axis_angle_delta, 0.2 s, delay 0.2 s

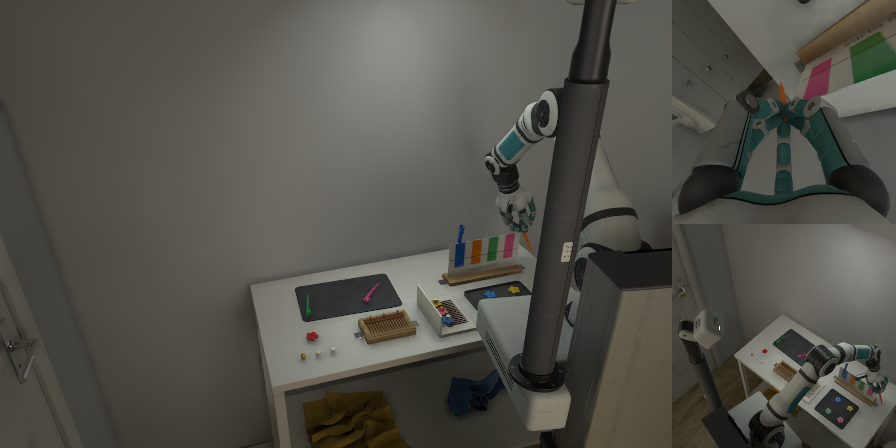R 688 -101 953, 5 -38 -92, 99 15 -1, 11, tips 0 -15 145, 8 -3 143, 8 10 144, -7 10 144, -9 -3 143. Base. Camera -698 543 1733, 89 -4 -46, -7 -100 -4

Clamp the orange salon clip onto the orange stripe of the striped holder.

position: 0.3 0.5 0.6; rotation: -0.24 -0.97 0.01 0.7; gripper: 0.0; thumb: 0.0 2.1 -1.4; index: -1.9 0.3 -1.4; middle: -0.9 -1.7 -1.2; ring: 1.0 -1.9 -1.4; little: 2.1 0.5 -1.6
base: 0.0 0.0 0.0
